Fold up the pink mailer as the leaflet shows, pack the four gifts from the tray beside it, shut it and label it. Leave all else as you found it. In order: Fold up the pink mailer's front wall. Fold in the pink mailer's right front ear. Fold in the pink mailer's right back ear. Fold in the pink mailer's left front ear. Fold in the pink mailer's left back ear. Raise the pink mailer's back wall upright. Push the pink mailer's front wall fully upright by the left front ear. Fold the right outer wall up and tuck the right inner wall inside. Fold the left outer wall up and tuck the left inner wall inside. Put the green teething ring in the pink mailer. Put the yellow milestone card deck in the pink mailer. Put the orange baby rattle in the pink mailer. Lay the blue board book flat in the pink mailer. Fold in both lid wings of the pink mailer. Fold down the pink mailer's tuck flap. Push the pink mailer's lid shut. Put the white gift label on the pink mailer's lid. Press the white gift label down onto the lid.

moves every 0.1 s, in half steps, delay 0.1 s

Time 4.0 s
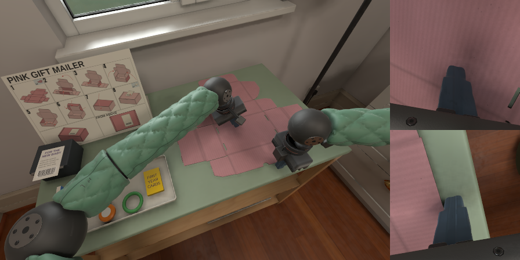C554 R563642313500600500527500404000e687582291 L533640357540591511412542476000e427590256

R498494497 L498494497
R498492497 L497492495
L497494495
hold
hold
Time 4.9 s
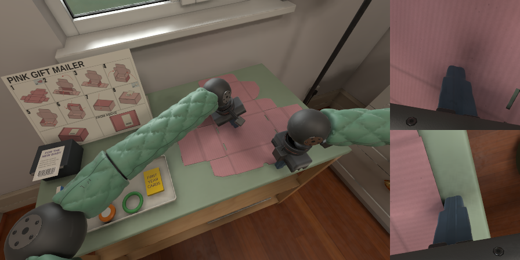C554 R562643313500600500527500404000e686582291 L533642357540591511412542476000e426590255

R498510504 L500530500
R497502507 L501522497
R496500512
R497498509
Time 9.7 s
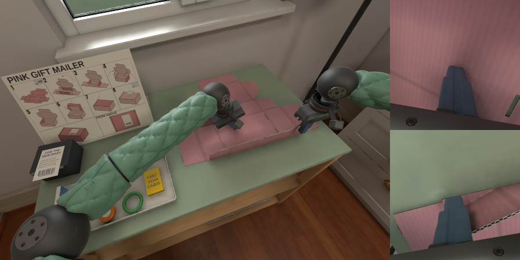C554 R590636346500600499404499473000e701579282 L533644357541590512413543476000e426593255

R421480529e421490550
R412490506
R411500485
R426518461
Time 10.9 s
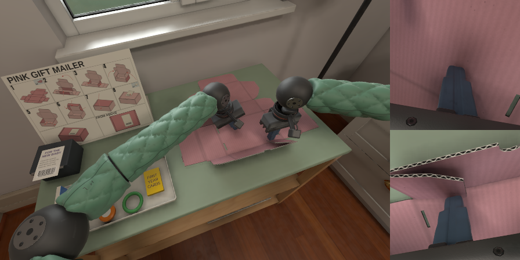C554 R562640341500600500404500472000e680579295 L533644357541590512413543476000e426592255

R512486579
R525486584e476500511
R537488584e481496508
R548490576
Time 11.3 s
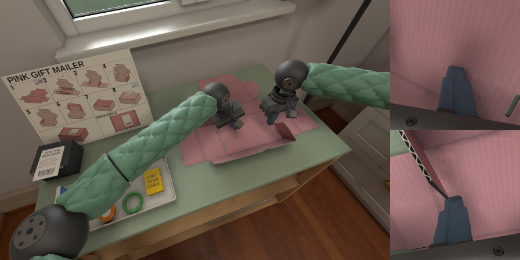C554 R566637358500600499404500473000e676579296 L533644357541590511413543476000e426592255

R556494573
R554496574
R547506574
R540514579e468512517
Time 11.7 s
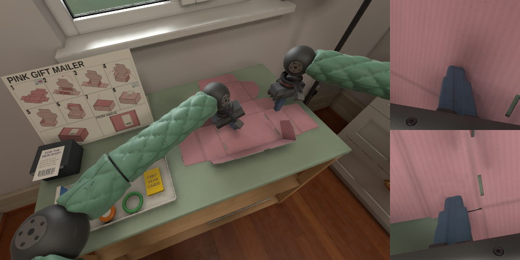C554 R577637375499600499404499472000e677579296 L533644357541590512413543476000e426593255

R535518578
R525516563
R514514543
R507504524
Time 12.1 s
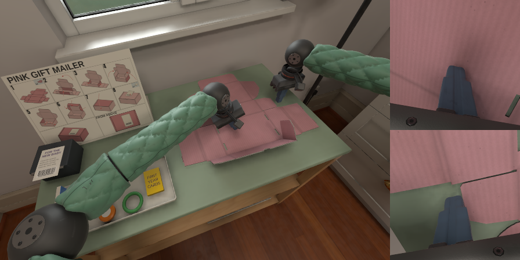C554 R584641390500600499404499473000e672581298 L533644357541590512413543476000e426592255

R502500506
hold
hold
hold
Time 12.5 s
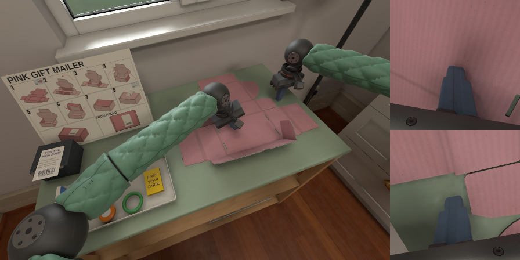C554 R584642392500600500404500472000e670582299 L533644357541590512413543476000e426592255

hold
hold
R498496497
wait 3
R499506498 L499516496
R496514498 L499520496
R494514499 L499520496
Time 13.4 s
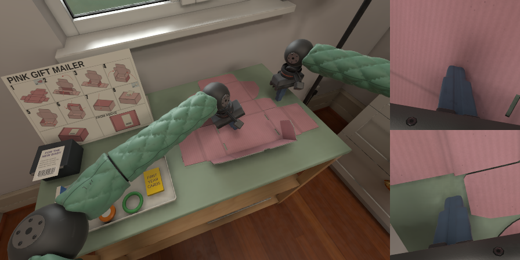C554 R584643392500600500404500472000e670582299 L533644357541590512413543476000e426592255

R494508499
R491504497
R485498496
R487496494
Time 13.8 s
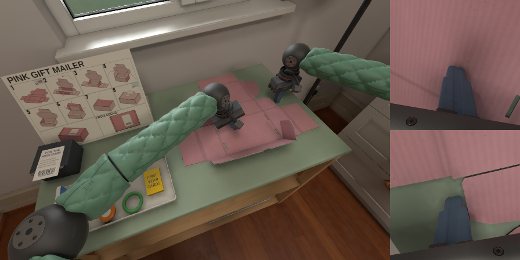C554 R583645392500600500404500473000e669584299 L533645357542590512413543476000e426592255

R493492497
R495482496
R492472496
R486462493
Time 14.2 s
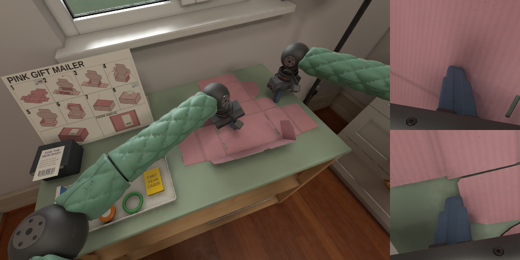C554 R582644392500600500404500473000e669583299 L533645357541590512413543476000e426592255

R478452493
R469450489500498500500e469480511
R463456488
R457464486 L501520497
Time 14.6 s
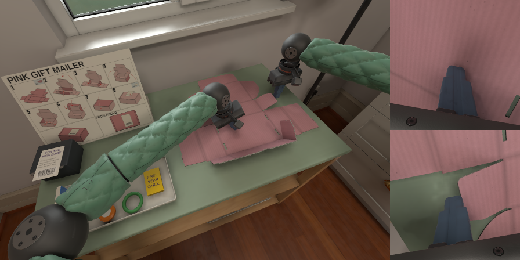C554 R579635391501600500404501473000e667579300 L533645357541590512413543476000e426592255

R454474485 L501518497
R448482484 L501514497
R448492484 L501510497
R448496484 L499508496
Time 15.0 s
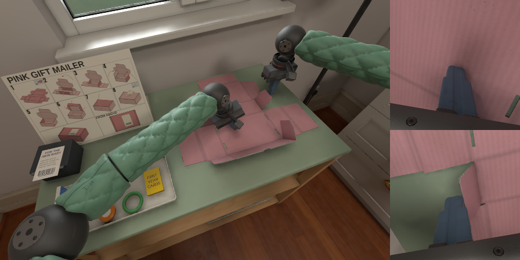C554 R570629388501600500404501472000e662576301 L533645357542590512413543476000e426592255

R451500484e458508513
R454510485e458510513
R457518486e461514509
R460528486
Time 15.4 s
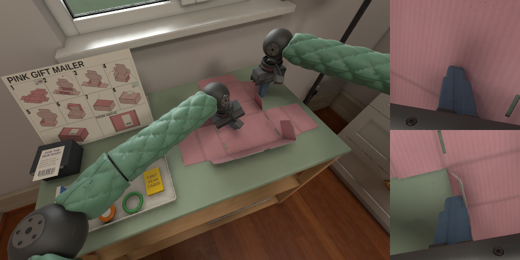C554 R560630386500600500404500472000e656576303 L533644357541590511413543476000e426591255

R465534487
R472536490
R477542491
R485534496
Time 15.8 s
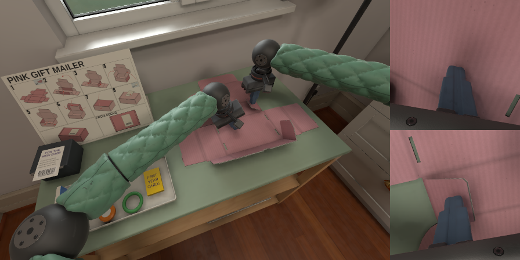C554 R553637383500600500404500472000e652580304 L533644357541590512413543476000e426593255

R493524493
R502506477
R508492458e517502496
R517484436e537492490
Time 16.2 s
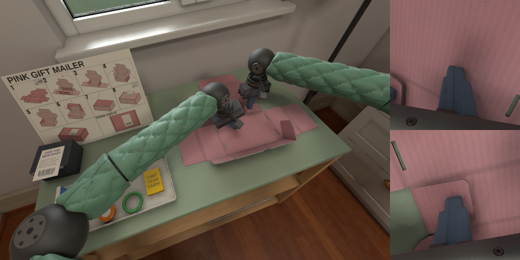C554 R551642381500600500404500472000e652583304 L533644357541590512413543476000e426592255

R524480417
R529494411
R528510416
R517520450
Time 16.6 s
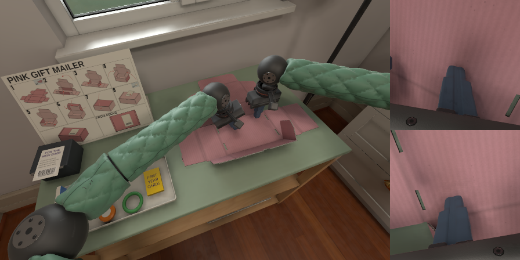C554 R556640365500600501404500472000e665581301 L533644357541590512413543476000e426592255

R505522482
R498518497
R499512498e489510505
R499510498e489508505
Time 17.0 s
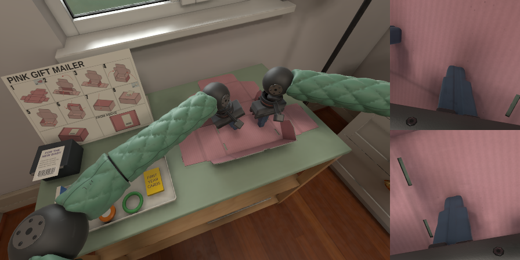C554 R558645359500600500404500472000e670583299 L533644357541590512413543476000e426592255

Re489510505
hold
hold
L489494491
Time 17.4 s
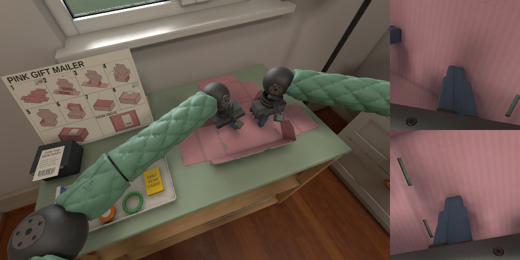C554 R558645359500600500404500472000e670583299 L533644357541590512413543476000e427592255

L474478483
L454464471498500504500
L438456457499500506500
L427470445498500508500e446478459
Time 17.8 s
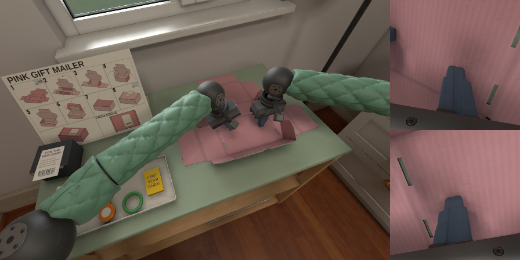C554 R558645359500600500404500472000e670583299 L526640352540591511412541475000e422590252

L426490439497500509500
L425498437495498511500
L427500438496498512500
L426500436496500512500e452490453
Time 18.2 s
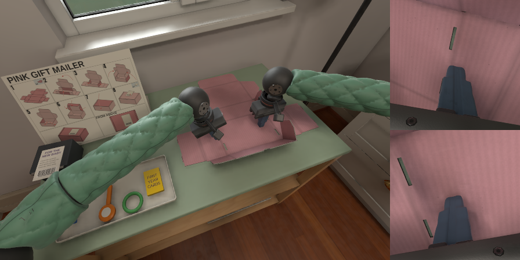C554 R558645359500600500404500472000e670583299 L510638340533594510410534474000e409586241

L430500434495500511500e457488454
L446504426497500509500
L470508415497500507500
L495506410
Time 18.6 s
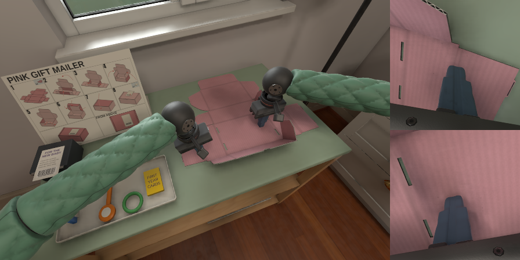C554 R558645359500600500404500472000e670583299 L497639324526596508408527473000e398583229

L516508408e477508469
L531510412e488504482
L543510428e499506498
L561506476e526510536
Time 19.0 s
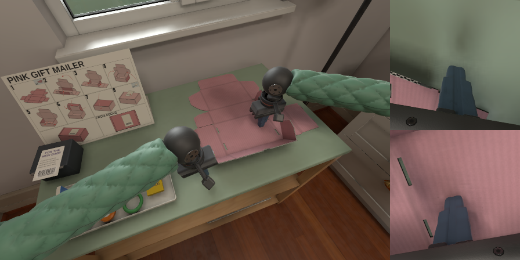C554 R558645359500600500404500472000e670583299 L501641305525597507407526473000e392583220

L569498524e547506563
L531494554e543502553
L488482568e524496529
L480468571
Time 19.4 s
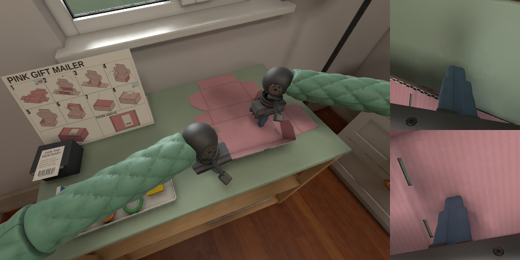C554 R558645359500600500404500472000e669583299 L510641311525597507407526473000e397583228

L503456573
L530456571
L552466564
L568482548e567492564
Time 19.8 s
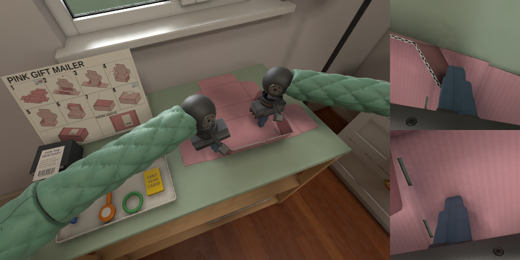C554 R558645359500600500404500472000e669583299 L512633327525597506407526473000e404580236

L578496534
L580516512
L575532491
L556536479
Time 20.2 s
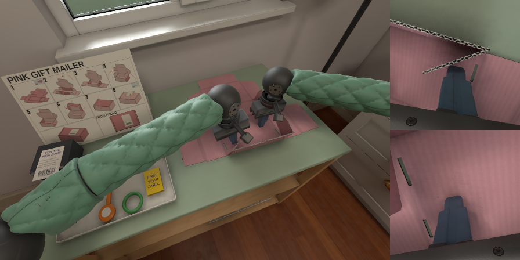C554 R558645359500600500404500472000e669583299 L529634333525597506407526473000e417579248

L532530476
L516516480
L503506493
L492498513
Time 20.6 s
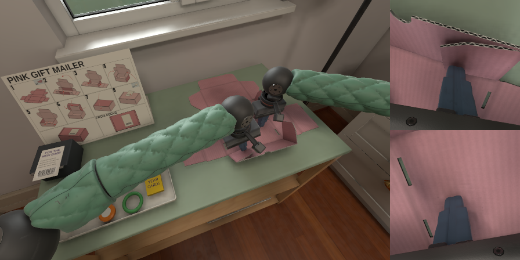C554 R558645359500600500404500472000e669583299 L535640329525597507407526473000e420582250

L479494533e510504508
Re489506505 L462488554e509500506
L448486566501500502500e510502508
L435488560498500508500e514496510
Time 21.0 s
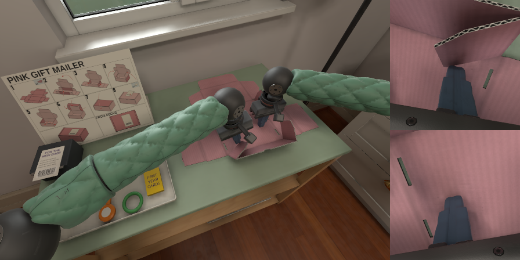C554 R558645359500600500404500472000e669582299 L529638338525597507407526473000e420582251

L424486555497500517500
L416490544494500523500
L413492536493500526500
L414500533495500525500e518484512
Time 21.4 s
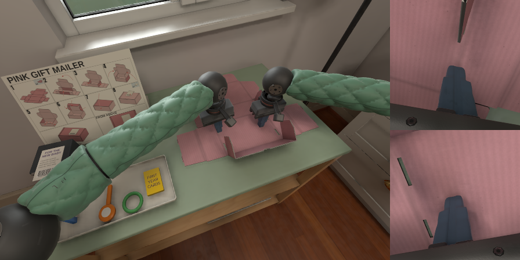C554 R558645359500600500404500472000e670583299 L512637350513599503405513472000e422578252

L416506539496500522500e522490514
L418512547e520502516
L427520549
L441518542501500502500
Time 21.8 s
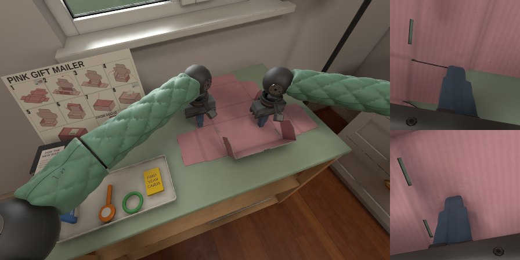C554 R558645359500600500404500472000e669582299 L494639359501600499404500472000e424575253

L459514529
L479506516
hold
hold
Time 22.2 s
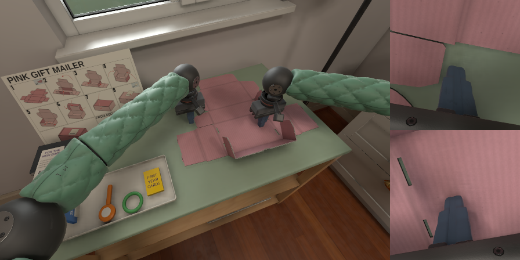C554 R558645359500600500404500472000e670582299 L487642365500600500404500472000e425577254

hold
hold
hold
R501516497 L502506499
R501522497 L504516499
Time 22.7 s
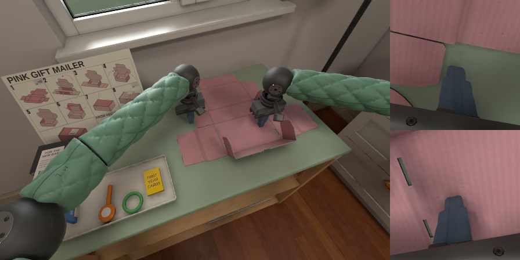C554 R558645359500600500404500472000e670582299 L487642364500600500404500472000e425577254

L506516501
L506508501
L510502501
L513500501
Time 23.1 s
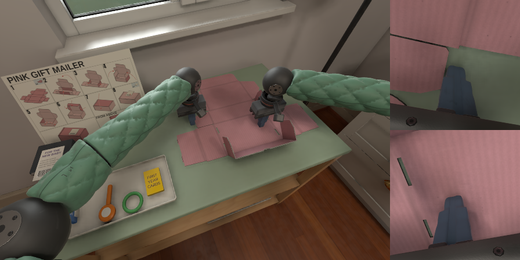C554 R558645359500600500404500472000e670582299 L488645365500600500404500472000e426579255

L511496502
L506492501
L507482500
L508472502
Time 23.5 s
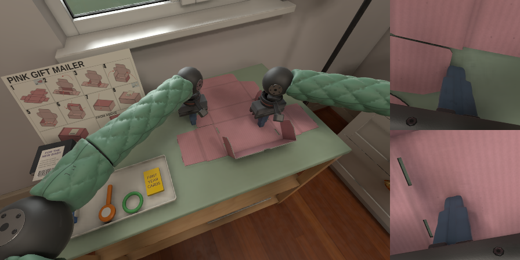C554 R558645359500600500404500472000e670582299 L489645365499600500404499472000e427579255

L514460503e519484511
L522454504
L531452506
L536456507
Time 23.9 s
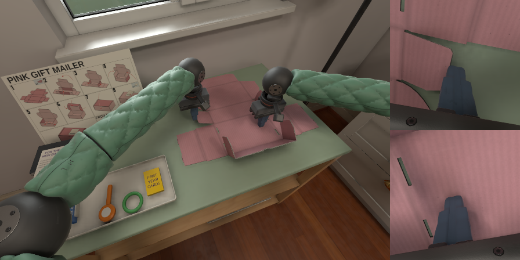C554 R558645359500600500404500472000e670583299 L492636366499600499404499472000e428575256

L540466509
L545474511
R501516497 L548482511
R501512497 L549490513e547500527
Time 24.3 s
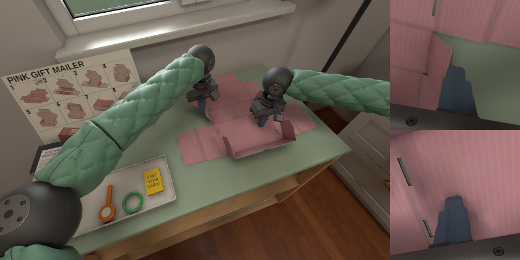C554 R558645359500600500404500472000e670583299 L500629368500600500404500472000e434572259

L549500513
R501510497 L548508511
L544520512
L543530510
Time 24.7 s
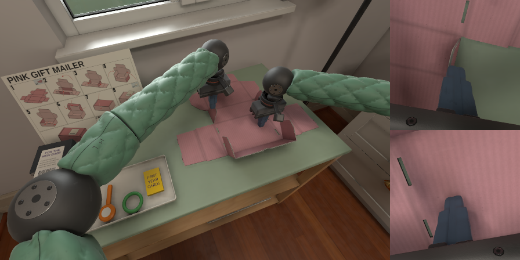C554 R558645359500600500404500472000e669582299 L511628371500600500404500472000e442570264

L534538508
L529544507
L519550504e532532515
L513554501e528532513
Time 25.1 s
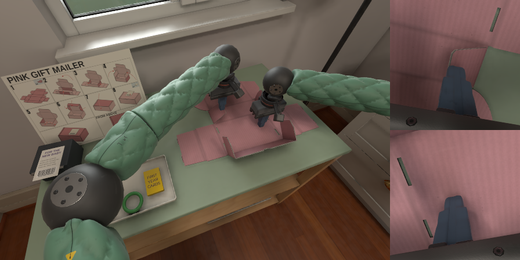C554 R558645359500600500404500472000e669582299 L520635374501600500404501472000e449574267

L510540501e528528513
L507522500500502500510
L503494498500512500508
L502468496500526500519
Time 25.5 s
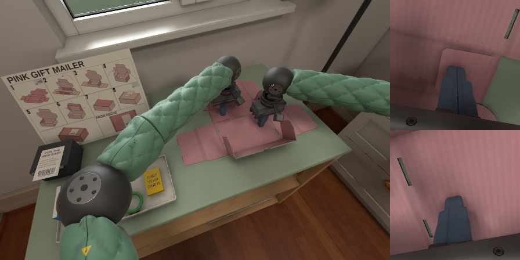C554 R558645359500600500404500472000e670583299 L521642374500600500404500474010e451578269

L501446494502542499500
L498430494502554499528e509476503
L492432491500558500500
L487442492500560500520
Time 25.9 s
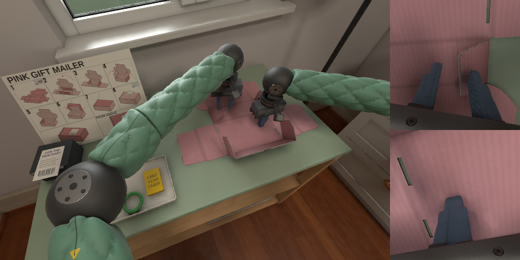C554 R558645359500600500404500472000e670582299 L522631374500600500400500508034e450573268

L482468491500558500500
L482480491500558500520
L481490489500558500500e498506501
L476492489500560500520e493506497
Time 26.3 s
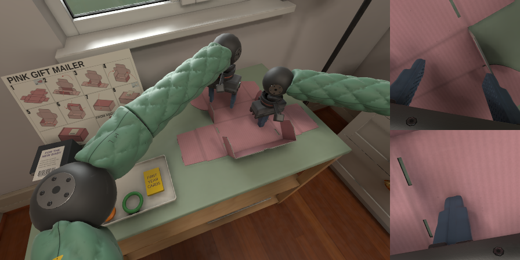C554 R558645359500600500404500472000e670582299 L518624372501600500413500550074e447571266

L473494489500560500500e491512497
L473498489500560500517e491516497
L475506488500560500500e491518497
L475514488500558500500e492520498
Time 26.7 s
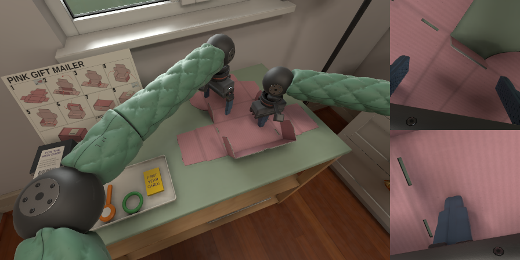C554 R558645359500600500404500472000e670582299 L513624370500600500444500583110e443570264

L480526492500546500500
L486534493500532500500
L491524497500516500500
L496506498
